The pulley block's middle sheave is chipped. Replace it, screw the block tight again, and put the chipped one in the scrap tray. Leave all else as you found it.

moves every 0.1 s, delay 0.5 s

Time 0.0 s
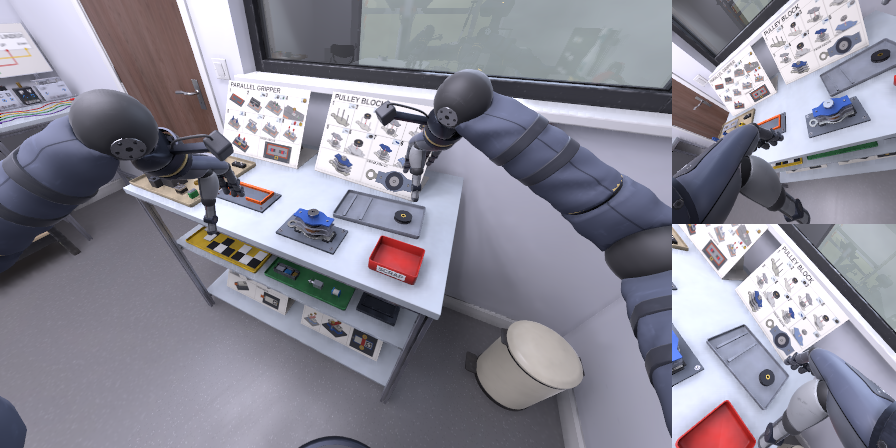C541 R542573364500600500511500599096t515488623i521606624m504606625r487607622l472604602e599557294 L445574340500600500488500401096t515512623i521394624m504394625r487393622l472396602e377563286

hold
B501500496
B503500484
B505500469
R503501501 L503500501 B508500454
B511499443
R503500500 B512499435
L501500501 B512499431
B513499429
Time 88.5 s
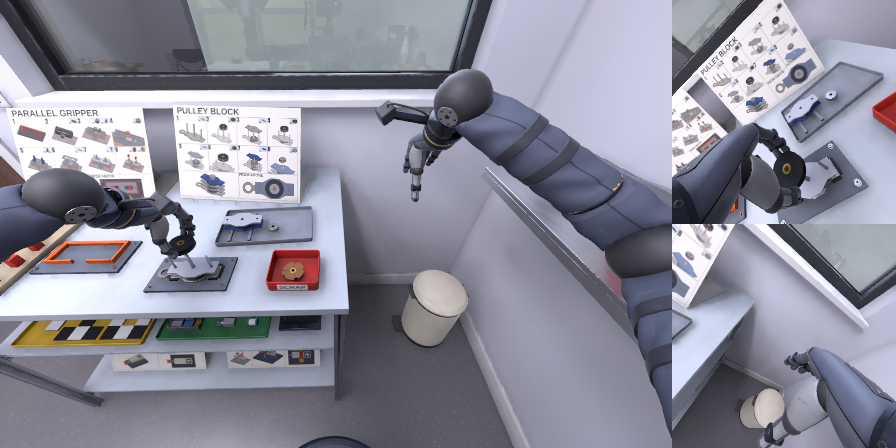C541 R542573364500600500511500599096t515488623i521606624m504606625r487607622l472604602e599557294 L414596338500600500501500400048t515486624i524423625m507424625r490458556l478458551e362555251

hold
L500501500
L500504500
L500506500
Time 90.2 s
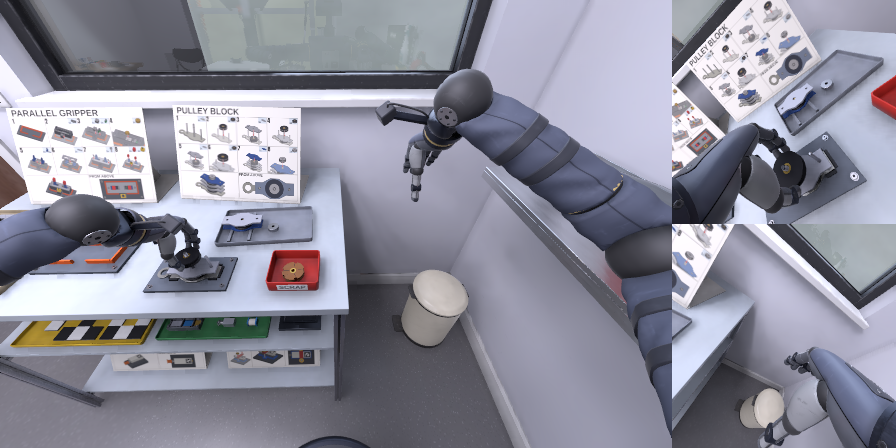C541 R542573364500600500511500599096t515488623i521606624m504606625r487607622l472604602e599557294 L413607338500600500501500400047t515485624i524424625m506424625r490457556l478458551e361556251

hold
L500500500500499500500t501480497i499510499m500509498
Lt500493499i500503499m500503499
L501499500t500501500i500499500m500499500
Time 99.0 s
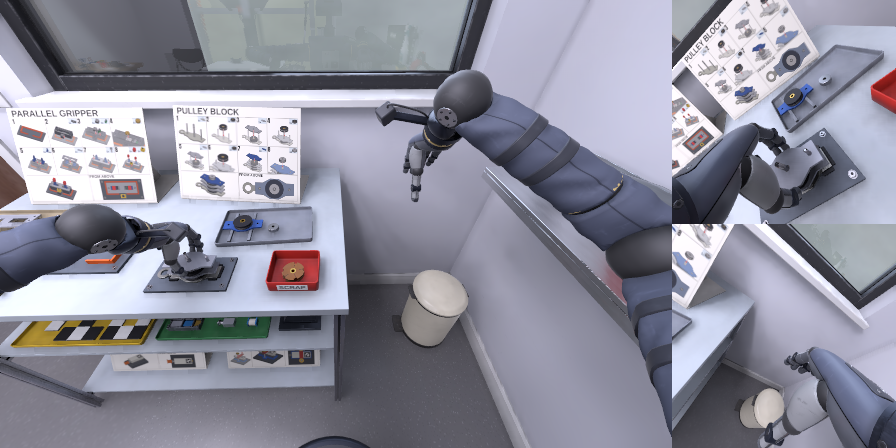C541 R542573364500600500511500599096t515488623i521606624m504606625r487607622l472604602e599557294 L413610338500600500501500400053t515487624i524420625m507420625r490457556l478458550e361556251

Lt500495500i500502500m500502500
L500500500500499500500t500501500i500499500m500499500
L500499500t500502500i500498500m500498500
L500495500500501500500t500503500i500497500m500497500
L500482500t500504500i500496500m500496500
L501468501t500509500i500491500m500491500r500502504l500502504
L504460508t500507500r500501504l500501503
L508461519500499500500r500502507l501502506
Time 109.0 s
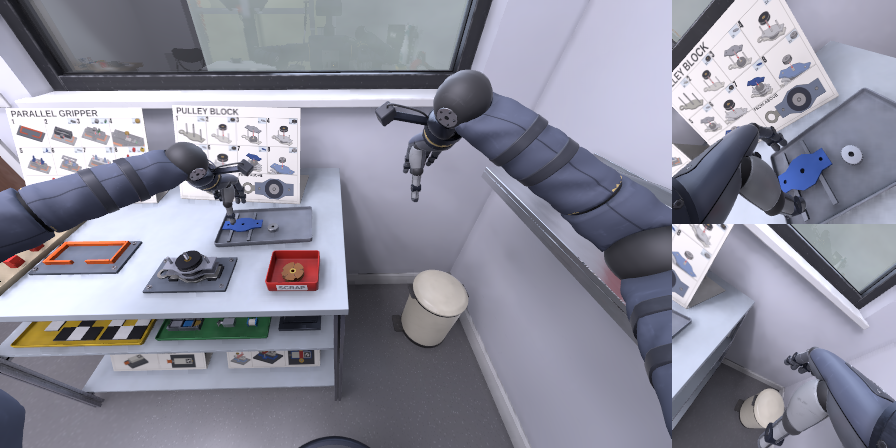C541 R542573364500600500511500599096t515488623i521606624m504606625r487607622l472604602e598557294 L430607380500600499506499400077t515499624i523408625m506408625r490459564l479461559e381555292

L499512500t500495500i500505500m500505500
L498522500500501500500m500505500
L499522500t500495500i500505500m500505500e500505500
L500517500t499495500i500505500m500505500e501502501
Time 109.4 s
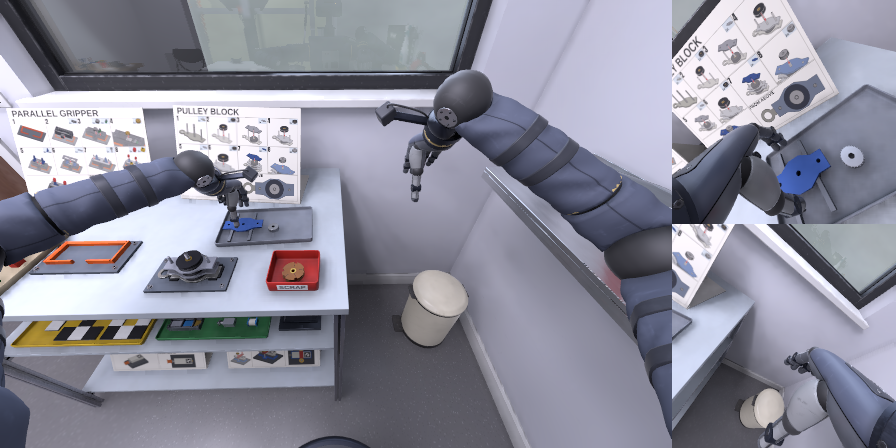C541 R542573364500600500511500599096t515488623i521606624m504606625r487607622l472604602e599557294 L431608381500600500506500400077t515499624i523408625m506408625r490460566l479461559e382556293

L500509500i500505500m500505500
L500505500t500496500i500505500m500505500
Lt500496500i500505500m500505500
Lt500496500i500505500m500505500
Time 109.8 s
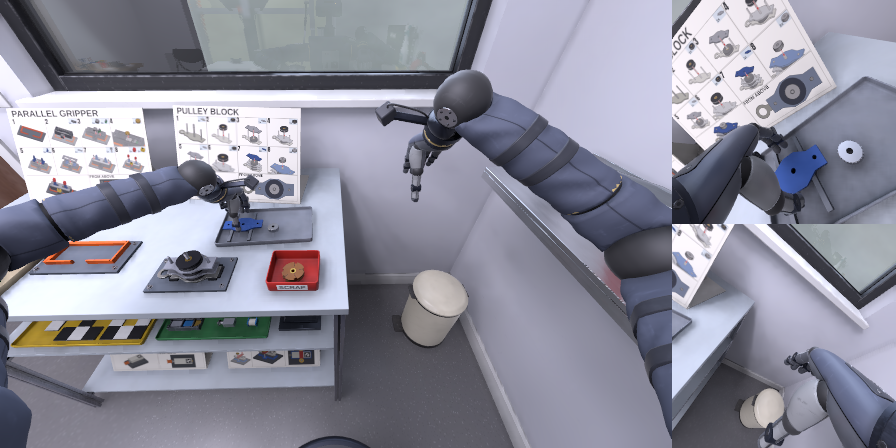C541 R542573364500600500511500599096t515488623i521606624m504606625r487607622l472604602e599557294 L430616381500600500505500400066t516494624i523413625m506413625r490460566l479461559e382558293

Lt500498500i500501500m500501500
Lt501491500i500503500m500503499r500500499l500500499
Lt501484498i500506499m500506498r500500497l500500497
Lt501481498i500508499m500508498
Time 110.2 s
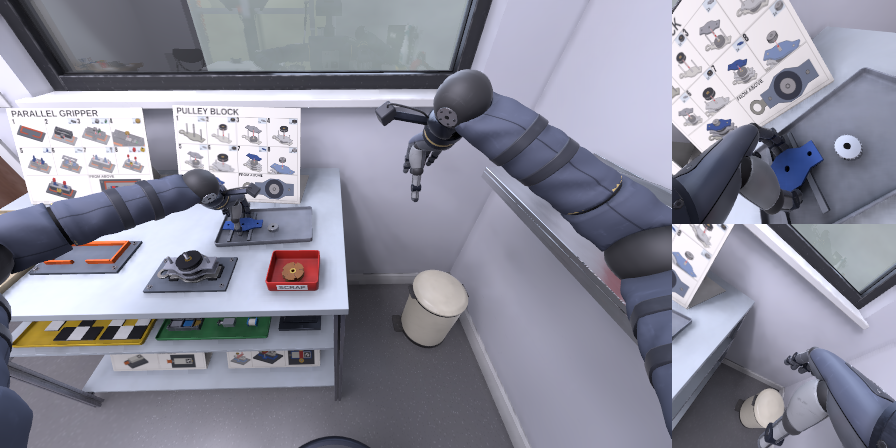C541 R542573364500600500511500599096t515488623i521606624m504606625r487607622l472604602e599557294 L430619381500600500506500400056t515490624i523419625m506419626r490460566l479461559e382558293

L500498500t501481498i499509499m500510498r500500497
L500495500i499510499r500500497l501499498
L500490500l501499498
L500486499r500500497l501499498
L500484499r500499497l500500498
L500486500
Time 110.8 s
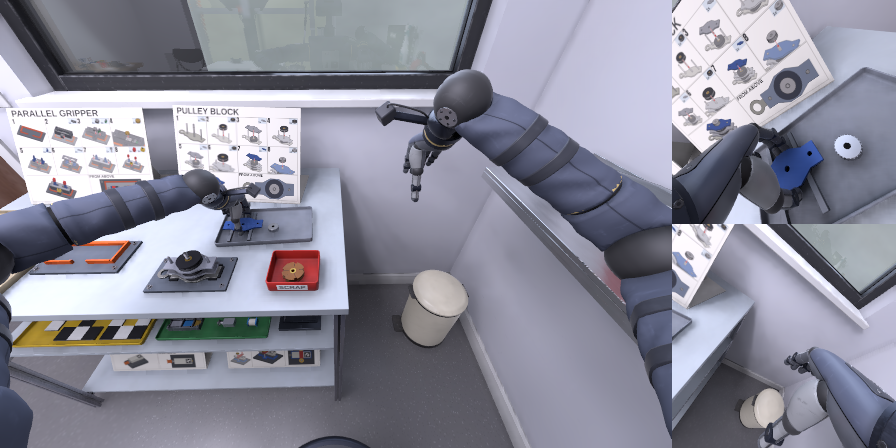C541 R542573364500600500511500599096t515488623i521606624m504606625r487607622l472604602e599557294 L430619381500600500506500400053t515488624i524420625m506420625r490460563l479461557e382558293

L500491500r500499497l500500498
hold
hold
Lr499499499l500499499
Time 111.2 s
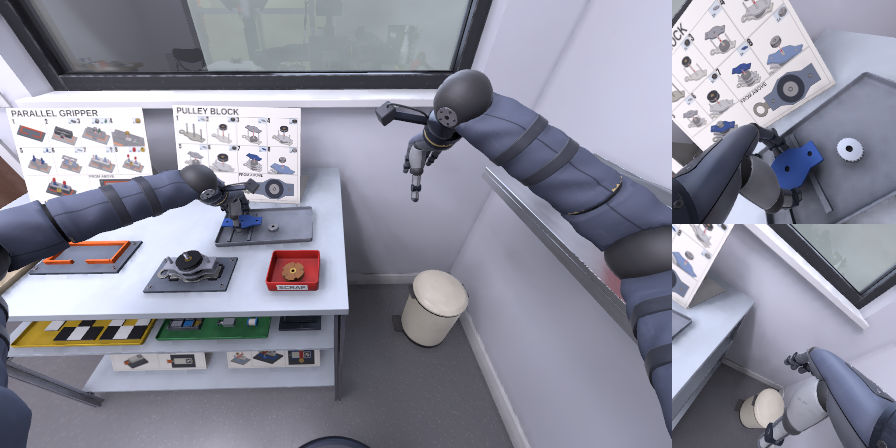C541 R542573364500600500511500599096t515488623i521606624m504606625r487607622l472604602e599557294 L430614381500600500506500400053t515488625i524420625m507420625r490460560l479460554e381557292

L500497500
L500485498
L498472492500501500500
L491470476
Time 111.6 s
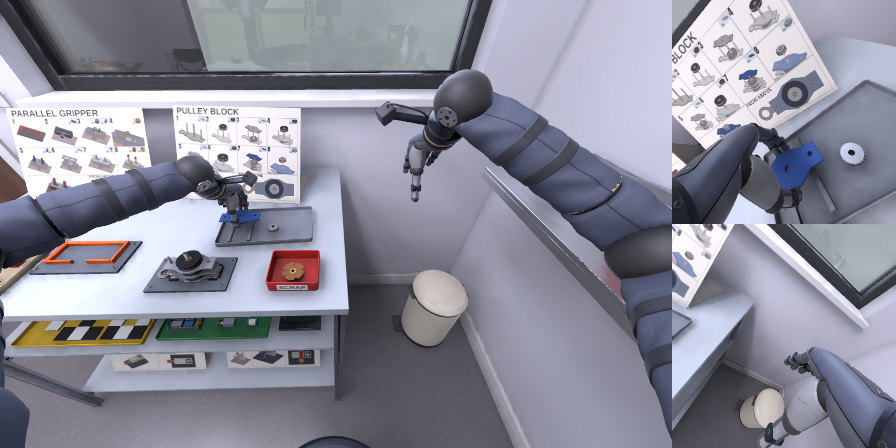C541 R542573364500600500511500599096t515488623i521606624m504606625r487607622l472604602e599557294 L430611381500600500506500400053t515488625i524420625m507420625r490459557l479460552e381556292

L484476460500501500500
L481483451500502500500
L480489449
L481491449499502500500
L481492449499502500500
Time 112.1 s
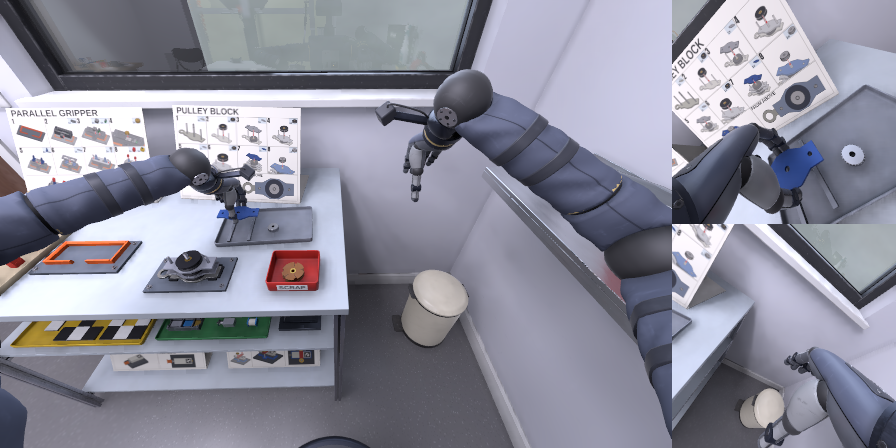C541 R542573364500600500511500599096t515488623i521606624m504606625r487607622l472604602e598557294 L429603378500600500505500400053t515488625i524420625m507420625r490458556l478459551e378554288

L482498453
L485505459499501500500
L491512475
L497514492
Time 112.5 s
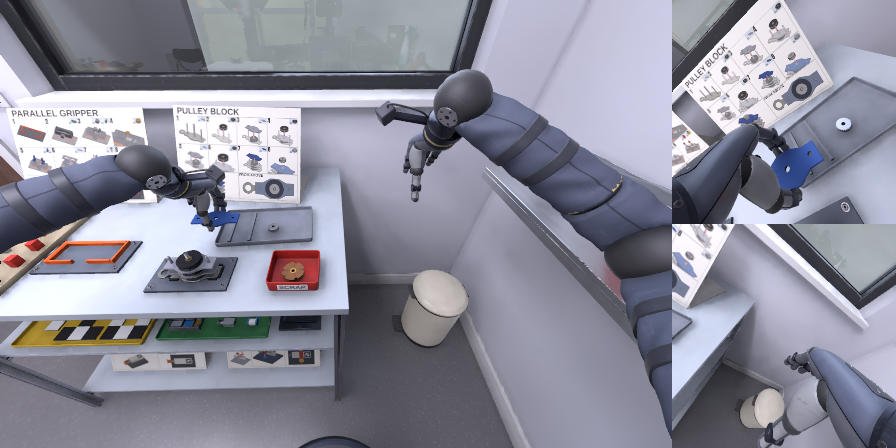C541 R542573364500600500511500599096t515488623i521606624m504606625r487607622l472604602e599557294 L421597358500600501503501400053t515488625i524420625m507420625r490458556l478459551e367554269

L500510500
hold
hold
hold
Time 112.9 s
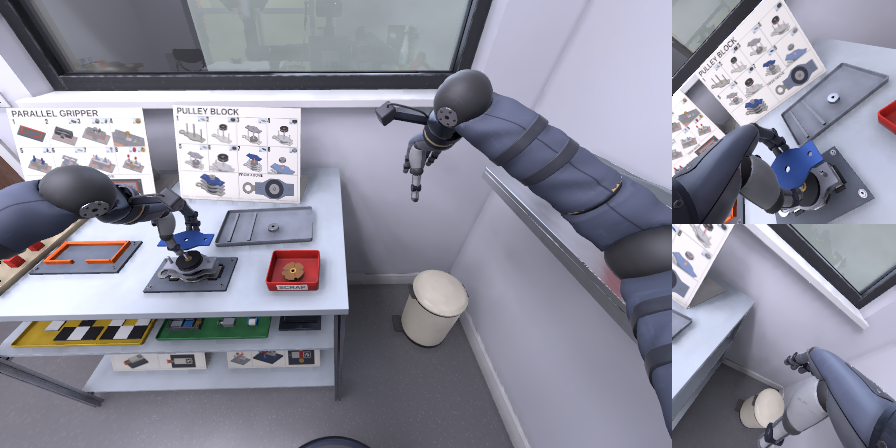C541 R542573364500600500511500599096t515488623i521606624m504606625r487607622l472604602e599557294 L414597339500600501501501400053t515488625i524420625m507420625r490458556l478459551e362555252

hold
L500500500
L500501500
L499503499
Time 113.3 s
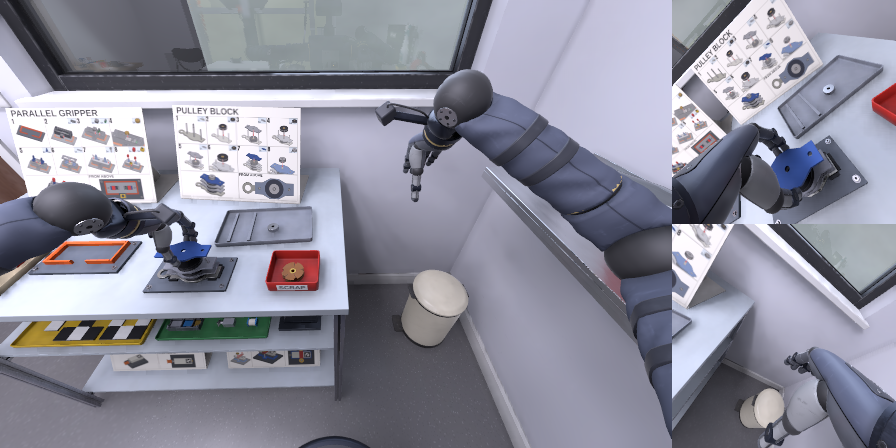C541 R542573364500600500511500599096t515488623i521606624m504606625r487607622l472604602e599557294 L413600338500600500501500400053t515488625i524420625m507420625r490458556l478459551e361556251

L500504499
L500503500
hold
hold
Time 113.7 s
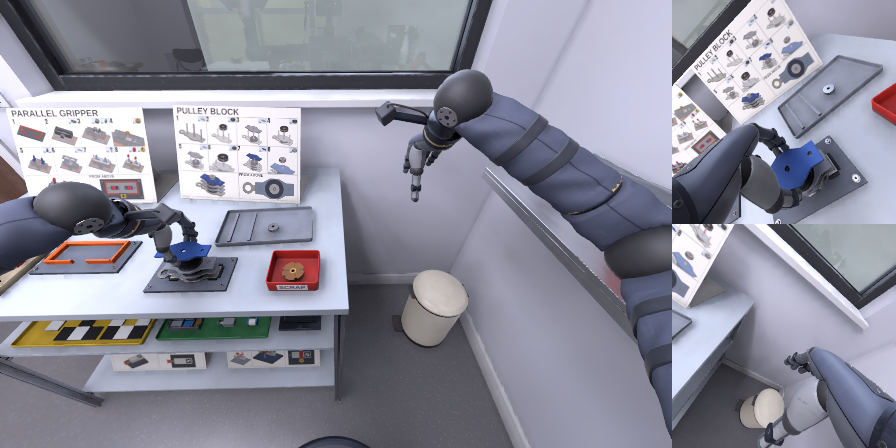C541 R542573364500600500511500599096t515488623i521606624m504606625r487607622l472604602e599557294 L413600338500600500501500400053t515488625i524420625m507420625r490458556l478459551e361556251

hold
L500502499
L500505499
L500507500
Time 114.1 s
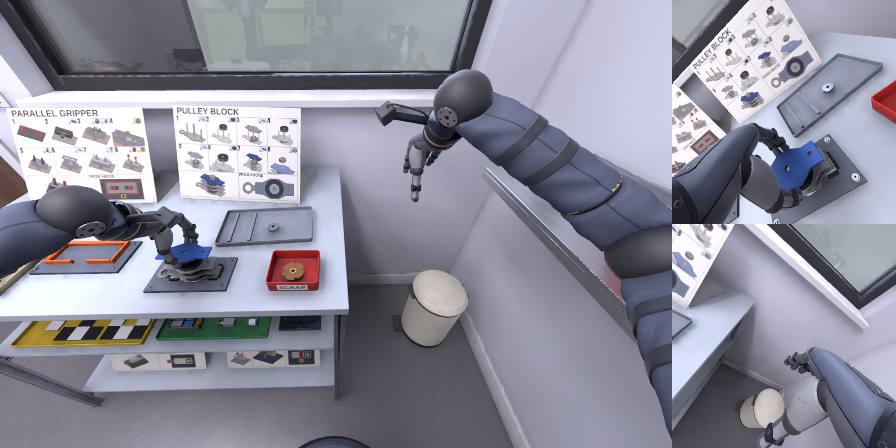C541 R542573364500600500511500599096t515488623i521606624m504606625r487607622l472604602e599557294 L413602338500600500501500400053t515488625i524420625m507420625r490458556l478459551e361556251

L500506500
L500504500
hold
hold
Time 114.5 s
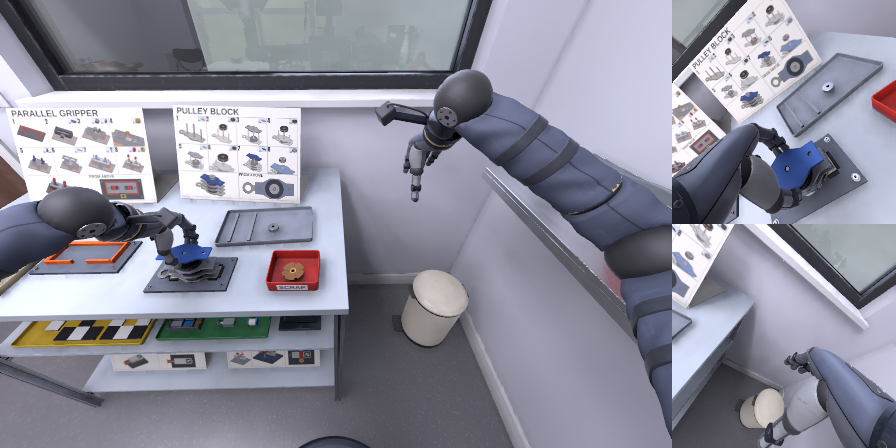C541 R542573364500600500511500599096t515488623i521606624m504606625r487607622l472604602e599557294 L413603338500600500501500400053t515488625i524420625m507420625r490458556l478459551e361556251

hold
L500503500
L501505500
L501504500
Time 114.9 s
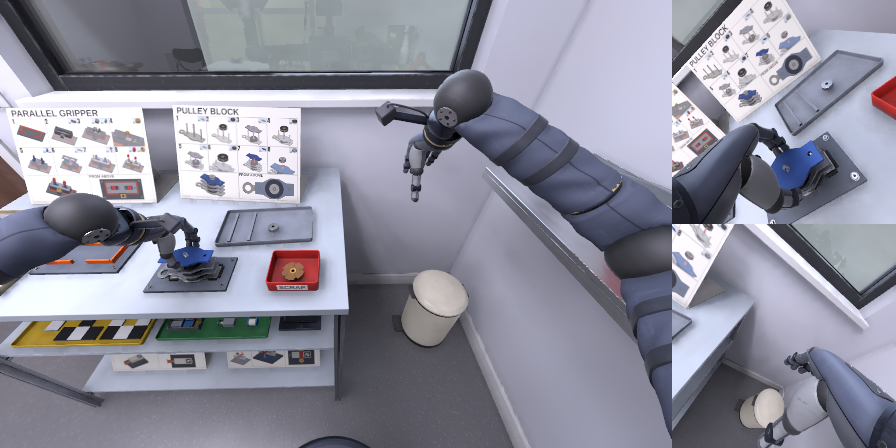C541 R542573364500600500511500599096t515488623i521606624m504606625r487607622l472604602e599557294 L413605338500600500501500400053t515488625i524420625m507420625r490458556l478459551e361556251

hold
hold
Lt500491499i500505499m500505499
Lt501500500i500501500m500501500
L500499500t500502500i500498500m500498500
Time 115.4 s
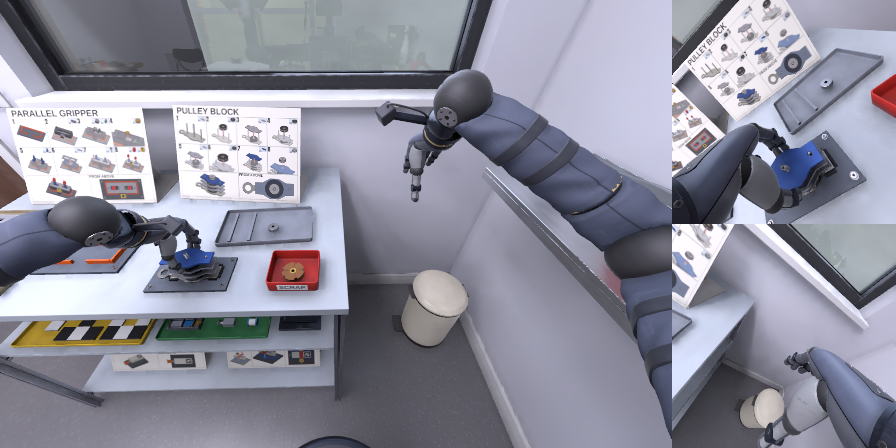C541 R542573364500600500511500599096t515488623i521606624m504606625r487607622l472604602e599557294 L413606338500600500501500400053t515488625i524420625m507420625r490458556l478459551e361556251

L500496500t500502500i500497500m500497500
L500484500t500503500i500496500m500496500
L501471501500499500500t500504500i500495500m500495500r500501502l500501502
L511469510500495500500t500503500l500501504
Re500500501 L522474521500490500500t500501500m500497500r500501506l500501503e510491541
L531489531500485500500i500499500r500501504l501501505e517489554
L536502536500483500500l501501504e525491562
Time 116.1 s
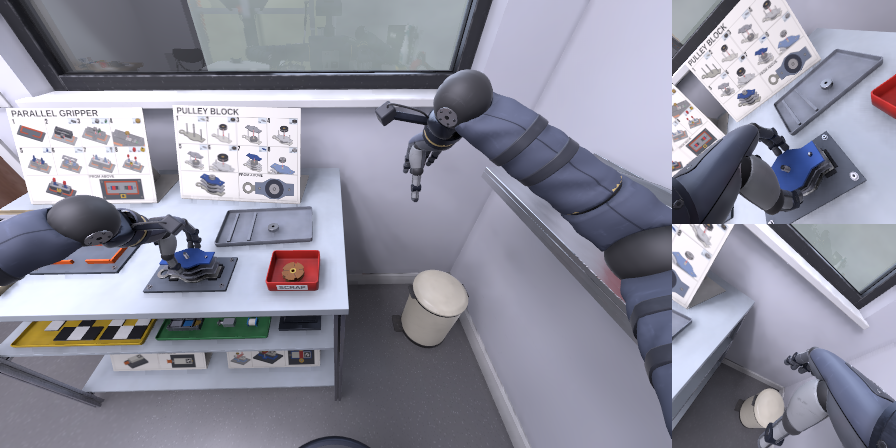C541 R542573364500600500511500599096t515488623i521606624m504606625r487607622l472604602e599557294 L413603338500600500501500400059t515491625i524417625m507417625r490458556l478459551e361556251

L538509537500481500500r500500502l501501504e532493563
L538509537500480500500r500500502
L537509537501480501500
L538510536501481501500r500500502
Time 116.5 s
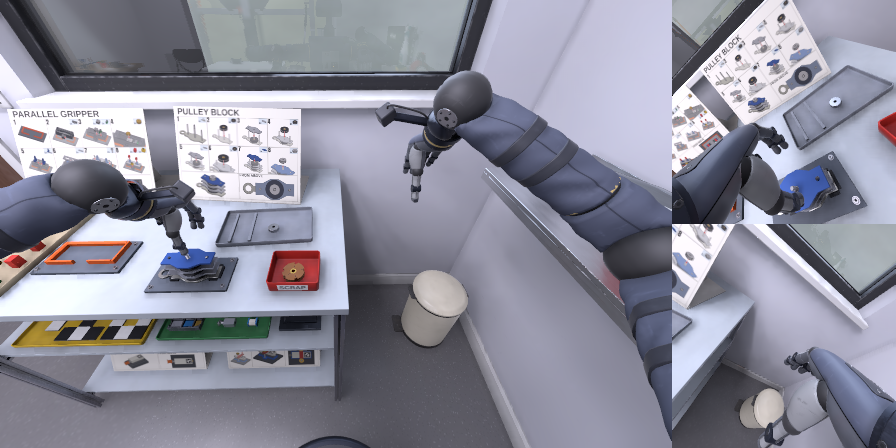C541 R542573364500600500511500599096t515488623i521606624m504606625r487607622l472604602e599558294 L422594346500600500515500401065t515494625i524414625m507413625r490460561l478460555e366553267

L537512535500483500500r500500502
L534515533500485500500e548503537
L524520524501489500500e535505524
L513523513501493500500
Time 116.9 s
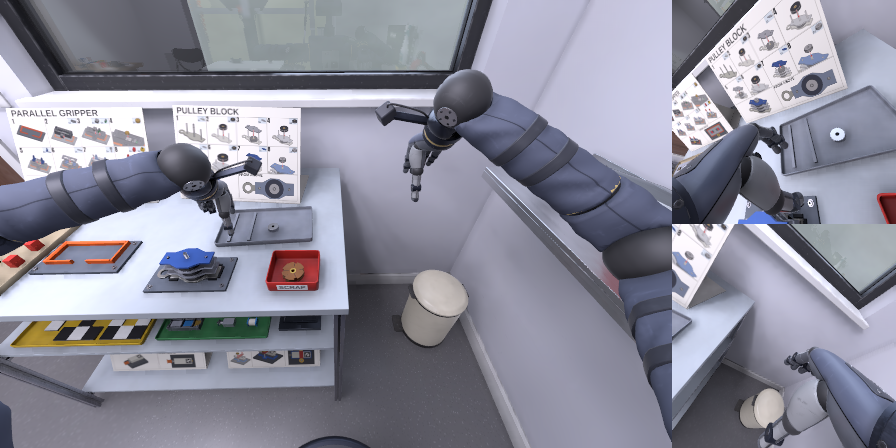C541 R542573364500600500511500599096t515488623i521606624m504606625r487607622l472604602e598557294 L438597362500600500543500410066t515494625i524414625m507413625r490460564l479461559e382550293

L504516504
hold
hold
hold
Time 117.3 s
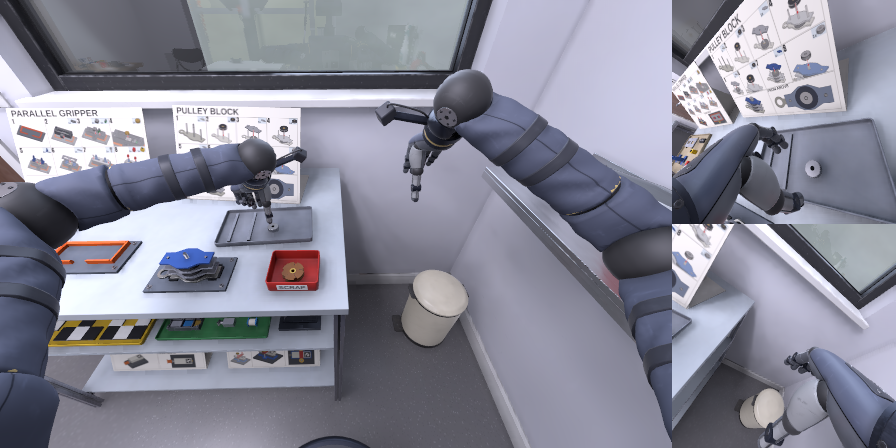C541 R542573364500600500511500599096t515488623i521606624m504606625r487607622l472604602e598557294 L452604376500600500562500421066t515494625i524414625m507413625r490460566l479461559e401552308

hold
hold
L500512500t500495500i500505500m500505500
L500523500
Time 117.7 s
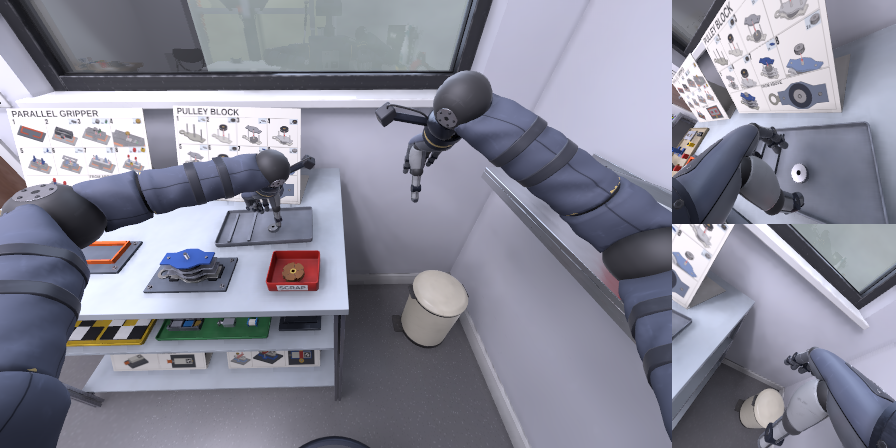C541 R542573364500600500511500599096t515488623i521606624m504606625r487607622l472604602e599558294 L453608377500600500564500423066t515494625i524414625m507413625r490460566l479461559e404554310

L500524500i500505500m500505500
L500518500t500496500i500505500m500505500
L500511500t500496500i500505500m500505500
L499505499t500496500i500505500m500505500
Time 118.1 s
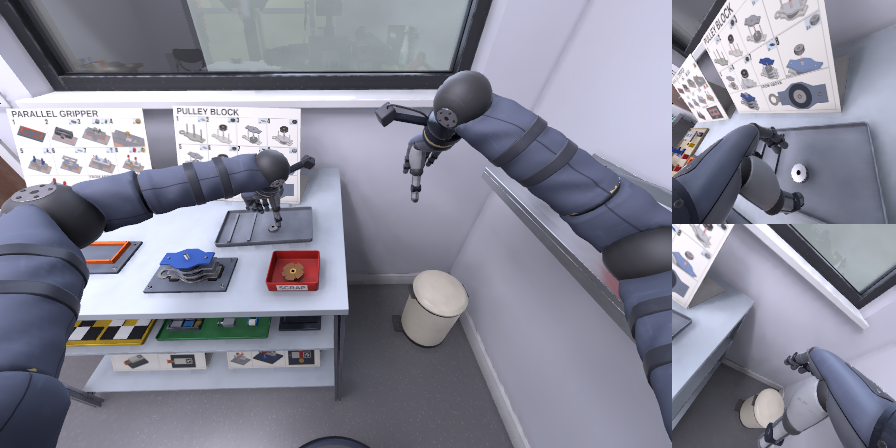C541 R542573364500600500511500599096t515488623i521606624m504606625r487607622l472604602e598558294 L453610377500600500564500423064t515493625i524414625m507414625r490460566l479461559e404555310

Lt500496500i500505500m500505500
L500500500t500496500i500505500m500505500
Lt500496500i500505500m500505500
Lt500496500i500505500m500505500
